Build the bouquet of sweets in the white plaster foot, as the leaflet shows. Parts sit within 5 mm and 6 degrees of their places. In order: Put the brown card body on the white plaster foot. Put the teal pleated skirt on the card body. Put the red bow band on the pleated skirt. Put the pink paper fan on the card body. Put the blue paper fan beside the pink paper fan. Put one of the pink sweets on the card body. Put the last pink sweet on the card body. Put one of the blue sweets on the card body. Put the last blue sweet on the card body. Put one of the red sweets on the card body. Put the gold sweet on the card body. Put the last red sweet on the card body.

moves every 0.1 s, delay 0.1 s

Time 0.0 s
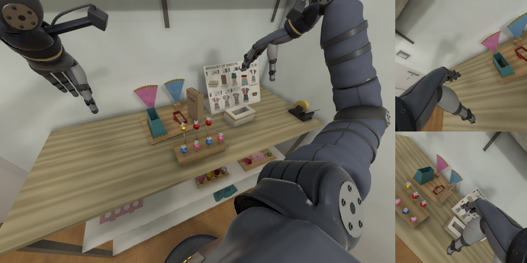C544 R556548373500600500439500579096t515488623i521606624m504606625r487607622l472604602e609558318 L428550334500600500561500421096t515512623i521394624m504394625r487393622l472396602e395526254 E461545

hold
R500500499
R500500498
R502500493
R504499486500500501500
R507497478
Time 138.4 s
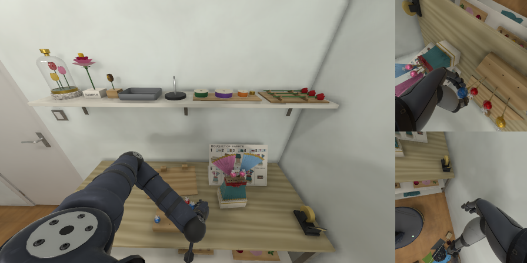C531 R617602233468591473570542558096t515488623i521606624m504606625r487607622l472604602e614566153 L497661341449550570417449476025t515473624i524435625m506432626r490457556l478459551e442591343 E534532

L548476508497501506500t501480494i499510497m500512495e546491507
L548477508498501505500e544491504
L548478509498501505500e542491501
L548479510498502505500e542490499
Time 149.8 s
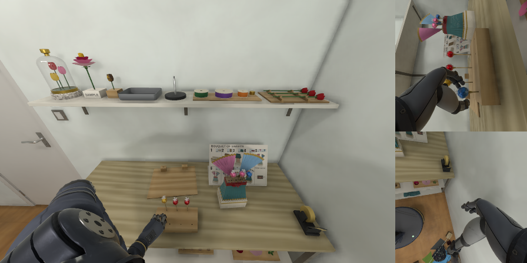C531 R617602233468591473570542558096t515488623i521606624m504606625r487607622l472604602e614566153 L449689338476559577416527453036t515479624i524428625m506429626r490460566l479461560e405600319 E534532

Li500505500m500501499
Lt500496500i500505500
Lt500501500i500505500
Lt500497499i500501499m500503499
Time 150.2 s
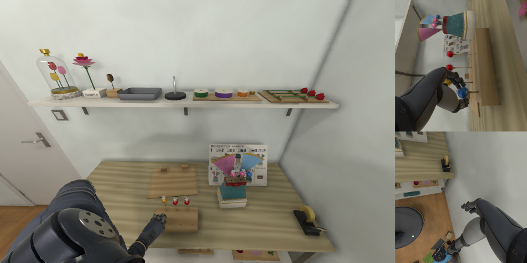C531 R617602233468591473570542558096t515488623i521606624m504606625r487607622l472604602e614566153 L449689338476559577416527453030t515476625i524433626m506429625r490460566l479461560e405600318 E534532

Lt501488497i499505498m500507498r500500498l500500498
Lt501484496i499507498m500509498r500500497l501500497
hold
L500499499r500500497l501499497
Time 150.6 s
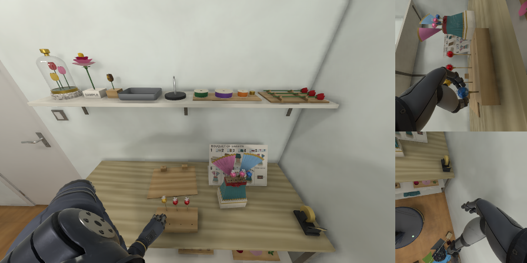C531 R617602233468591473570542558096t515488623i521606624m504606625r487607622l472604602e614566153 L449689338476559577416527453027t515474624i524433625m506430625r490460564l479461557e405600318 E534532

L500497500i499507498m500508497r500500497
L500491500t501485496r500500497l500500498
L500484500t501483496i499508498m499509497r500500497l500500498
L500477500t502482495l500500498
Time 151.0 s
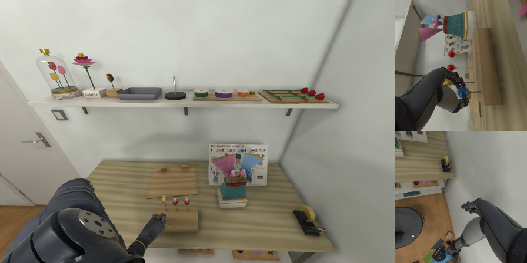C531 R617602233468591473570542558096t515488623i521606624m504606625r487607622l472604602e614566153 L449686338476559577416527453026t515474624i524434625m507431625r490460560l479460555e404599319 E534532

L501472500i499508498r500499497l500499498e491480504
L505468500501503499500t502481495m500509497l500499498e491477505
L511466501501505497500t502480494i499509497m500510496
L520466502500509495500r499499499l500499499
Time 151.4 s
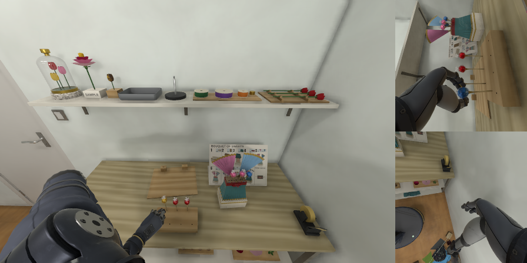C531 R617602233468591473570542558096t515488623i521606624m504606625r487607622l472604602e614566153 L451674338479559578415528456026t515474624i524434625m506431625r491459557l479459552e400590320 E534532

L528467503501512493500
L534468505502514491500r499499499
L539469507502515490500r500498499
L541471509502515491500
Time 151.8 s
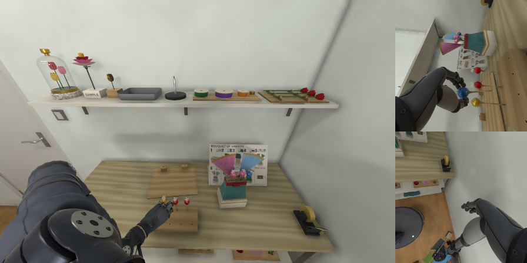C531 R617602233468591473570542558096t515488623i521606624m504606625r487607622l472604602e614566153 L464660340499559581412538471026t515474624i524435625m506432625r490458556l478458551e396581321 E534532

L543473511503515491500
L544476513504514491500
L544478515504514491500
L544480517505514492500
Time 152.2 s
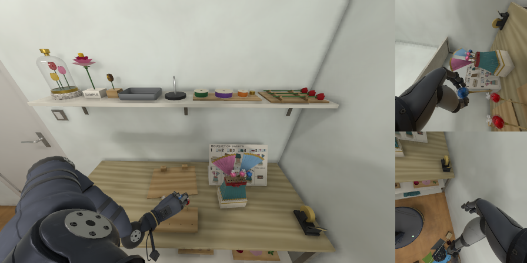C531 R617602233468591473570542558096t515488623i521606624m504606625r487607622l472604602e614566153 L484648344524554581414550492026t515474624i524435625m506432625r490457556l478458551e396577322 E534532

L545482519505514492500
L545484521505514492500
L545486522506515492500e520509516
L544488525507514492500
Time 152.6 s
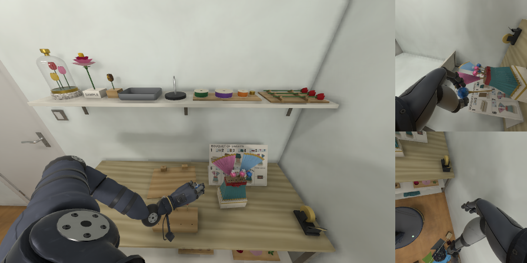C531 R617602233468591473570542558096t515488623i521606624m504606625r487607622l472604602e614566153 L504640352546544577421560513026t515474624i524435625m506432625r490457556l478458551e401580326 E534532

L543490527507514493500
L540494527506513494500
L536495527506512494500
L528497522505509495500
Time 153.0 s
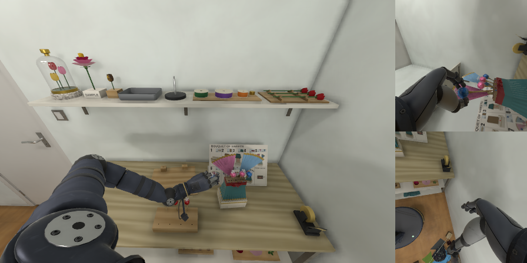C531 R617602233468591473570542558096t515488623i521606624m504606625r487607622l472604602e614566153 L523637363565531570432565534026t515474624i524435625m506432625r490457556l478458551e412586333 E534532

L519498516504507497500
L510499509
L504499504
L501500501500500500500
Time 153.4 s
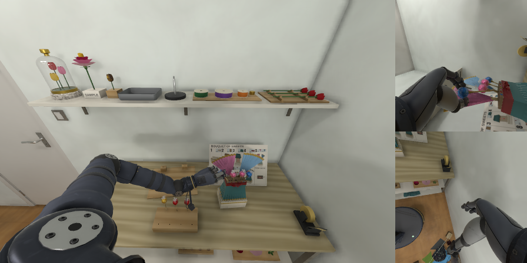C531 R617602233468591473570542558096t515488623i521606624m504606625r487607622l472604602e614566153 L531636369572525565438566543026t515474624i524435625m506432625r490457556l478458551e420589336 E534532

hold
hold
hold
L500501501501500500500
L501502503502500502500
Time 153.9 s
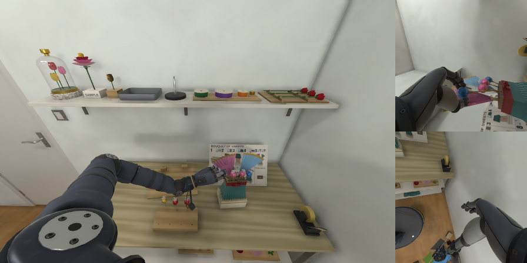C531 R617602233468591473570542558096t515488623i521606624m504606625r487607622l472604602e614566153 L531636369572525565438566543026t515474624i524435625m506432625r490457556l478458551e421589337 E534532

L503503505502500503500
L504504507502500504500
L505507508503500504500
L505508506
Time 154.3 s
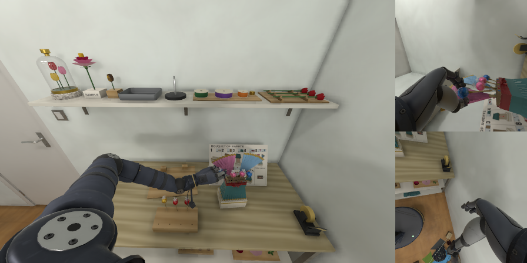C531 R617602233468591473570542558096t515488623i521606624m504606625r487607622l472604602e614566153 L533637371571526566435561545026t515474624i524435625m506432625r490457556l478458551e422589337 E534532

L505509503501500501500
L506510501
L506510501
L507511500
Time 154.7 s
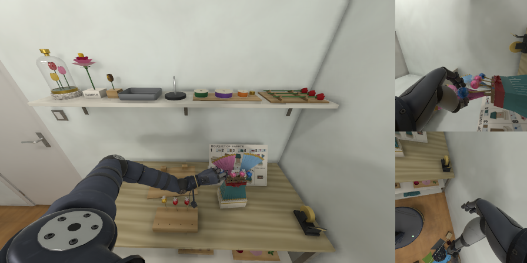C531 R617602233468591473570542558096t515488623i521606624m504606625r487607622l472604602e614566153 L535642373570526566435560547026t515474624i524435625m506432625r490457556l478458551e426591338 E534532

L507512500
L506512500
L505510500
L504507500
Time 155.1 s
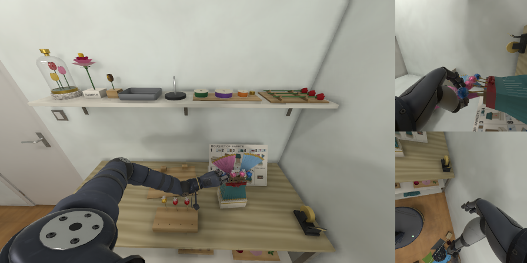C531 R617602233468591473570542558096t515488623i521606624m504606625r487607622l472604602e614566153 L538647373570526566434560547026t515474624i524435625m506432625r490457556l478458551e430594338 E534532

L503505501
hold
L501501500t501479494i498508499
hold
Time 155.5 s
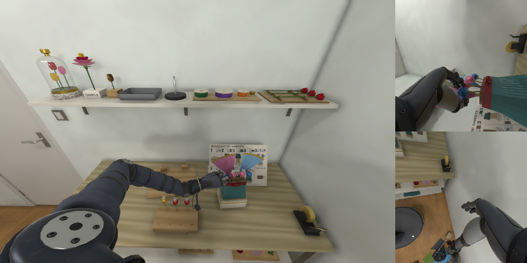C531 R617602233468591473570542558096t515488623i521606624m504606625r487607622l472604602e614566153 L539648373570526566435560547026t515474624i524435625m506432625r490457556l478458551e432596338 E534532

hold
hold
Lt500484496i499506498m500507498
Lt500495499i500502499m500503499
Lt500501500i500499500m500499500
